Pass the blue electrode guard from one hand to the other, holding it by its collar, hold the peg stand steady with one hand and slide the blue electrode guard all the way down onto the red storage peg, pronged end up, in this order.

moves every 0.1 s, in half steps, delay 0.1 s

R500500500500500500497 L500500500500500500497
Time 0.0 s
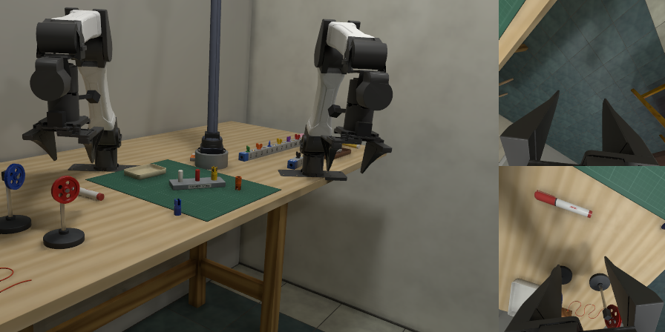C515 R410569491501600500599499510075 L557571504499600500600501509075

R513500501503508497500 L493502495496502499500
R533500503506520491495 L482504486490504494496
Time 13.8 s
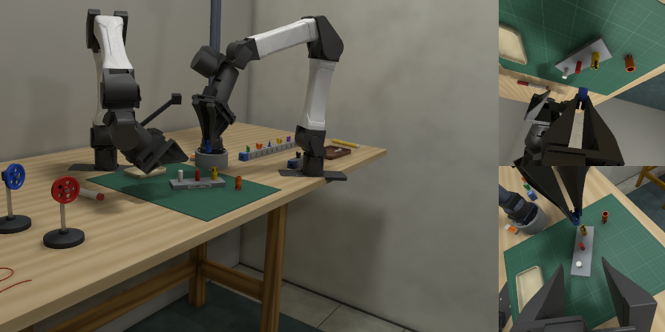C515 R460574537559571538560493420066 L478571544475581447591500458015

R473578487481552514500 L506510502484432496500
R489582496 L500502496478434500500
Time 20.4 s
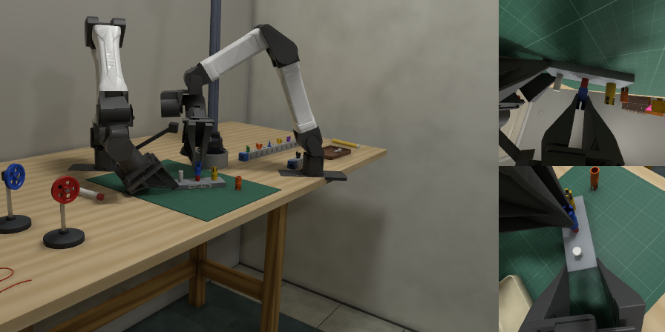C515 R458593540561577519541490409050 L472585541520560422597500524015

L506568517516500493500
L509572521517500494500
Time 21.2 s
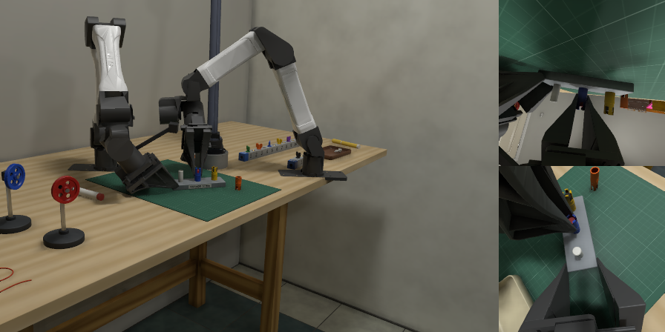C515 R458593540561577519541490409050 L472588541520560422597498523015

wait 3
R501504503502500501500 L510536513512498496500
R501500498500500500518 L502506501503500499515
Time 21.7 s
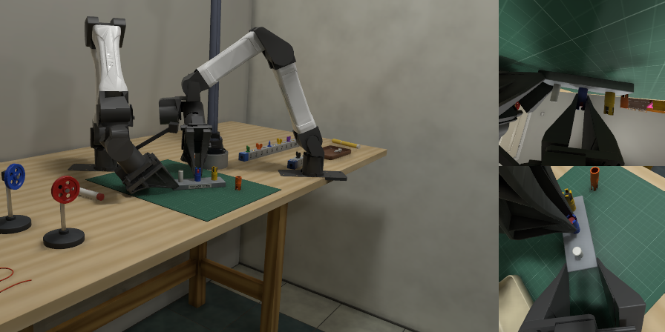C515 R458593540561577519541490409050 L472588541520559422597498523015

R501498498498500499500 L501498498500500500500
hold
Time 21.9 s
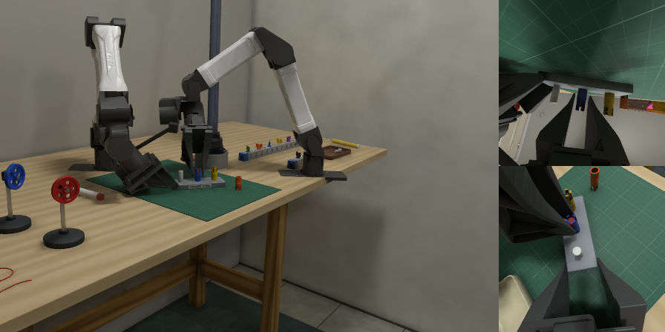C515 R458593540561577519541490409063 L472588541519560422597498523030

hold
R499496497 L501492498498500499500
R489480496500498500500 L498474510500500500500
R474462494500496500500 L499452525500498500505
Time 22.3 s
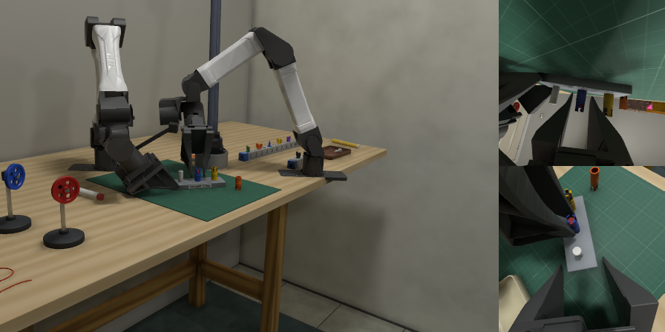C515 R458593540561577519541490409068 L472588541519560422597498523030

R458440492499494502500 L497426540501498498500
R446418485497494503500 L492404553500496500510
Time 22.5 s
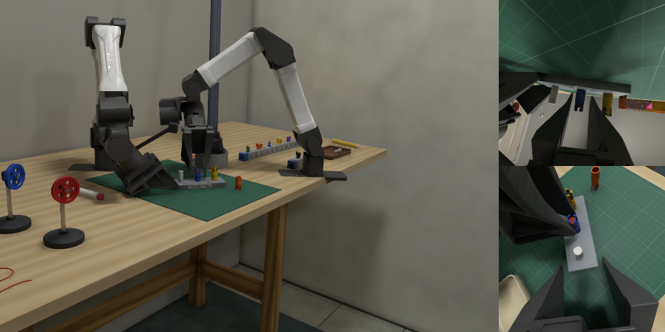C515 R457592540561577520541491409068 L473588542520560422597497522032

R439404484 L492400564501496498500
R439402491 L499406566502496494503
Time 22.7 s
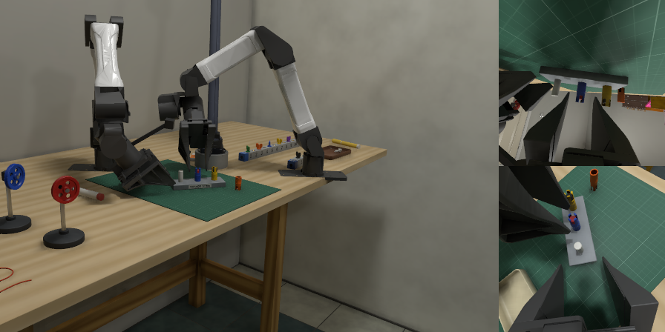C515 R454589538561577519540491409068 L471583544520559422597497522042

R444416499500494504500 L500424558502496494500
R455432504502496505500 L496444548503496497500
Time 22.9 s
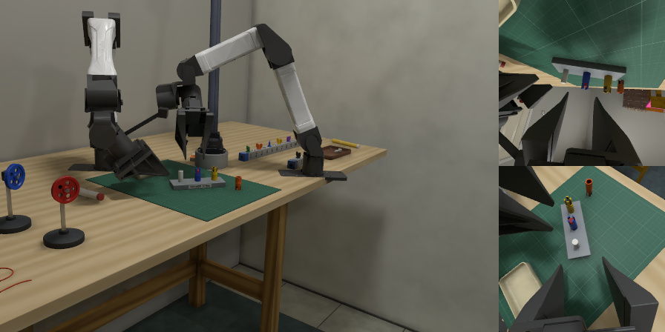C515 R450581535561577517540488409068 L469574549518559421598500522045

R469452503500498504500 L497468533
R483468500497500503500 L500488522504498495500
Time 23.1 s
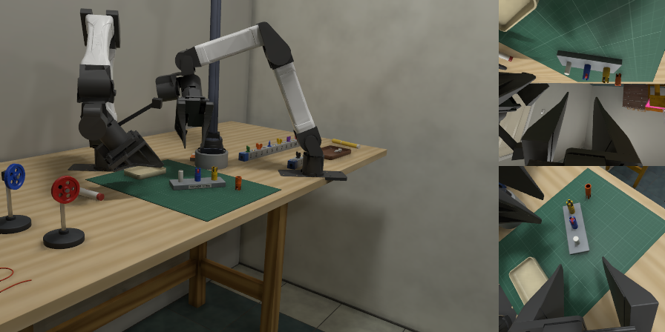C515 R447576535561578517540488409068 L468569552517559421598500522045

R491480496
hold
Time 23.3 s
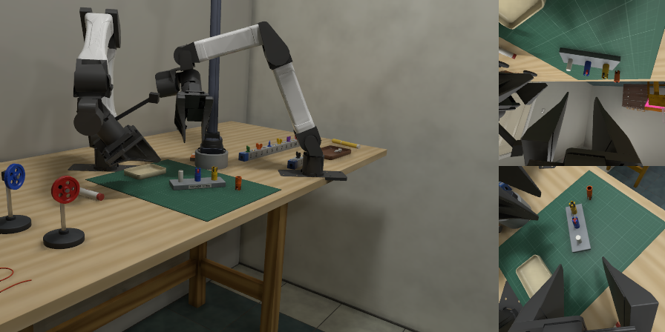C515 R446575535561578518540489409068 L468567553518559421598500522045

hold
L499508508503500497500
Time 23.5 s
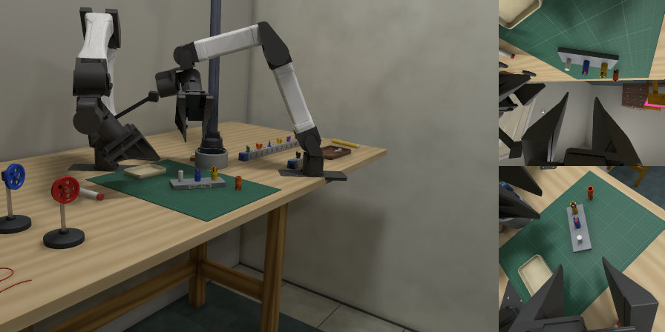C515 R446574535560578518540490409068 L468567553519559421597499522045

L497508507
hold
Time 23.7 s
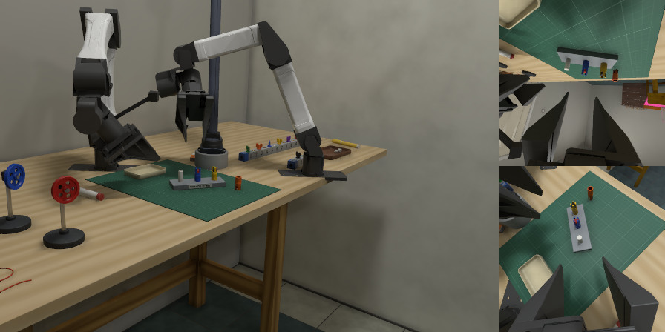C515 R446574535560578518540490409068 L469567553519559421597499522045

hold
hold
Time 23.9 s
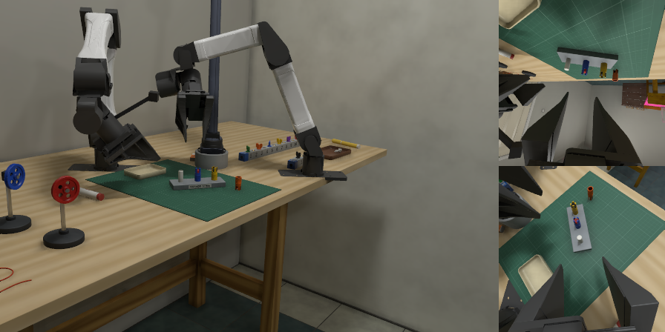C515 R446574535560578518540490409068 L469567553519559421597499522045

hold
hold
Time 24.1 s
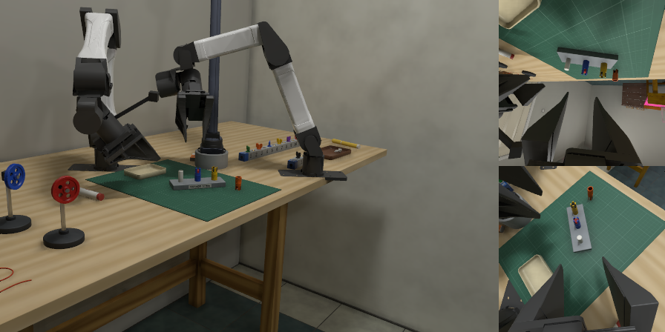C515 R446574535560578518540490409068 L469567553519559421597499522045

hold
hold
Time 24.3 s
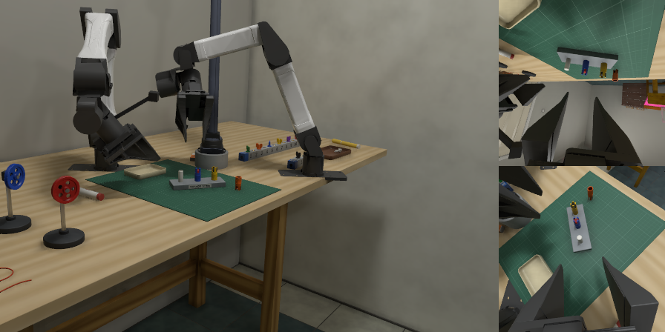C515 R446574535560578518540490409068 L469567553519559421597499522045

done
